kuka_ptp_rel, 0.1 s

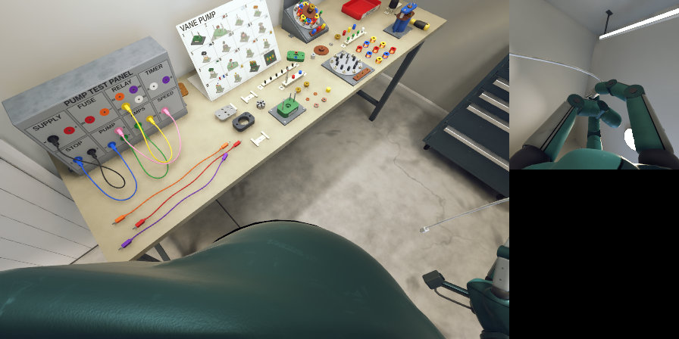R joints 92 15 124 85 -100 -42, 306 -320 1296, 87 1 49, -49 -1 87, 20, tips 0 29 106, 9 5 147, -13 8 151. Torso joints 756. Base. Head 18 61. Camera 94 19 1634, 47 16 -87, 32 -95 0

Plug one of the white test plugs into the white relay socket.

PTP_REL {A1 -0.10, A2 0.04, A3 -0.10, A4 -0.10, A5 0.05, A6 -0.04}
GRIP(5.4)
SET_base({forward 14.4, left 0.4, turn_left 3.37})
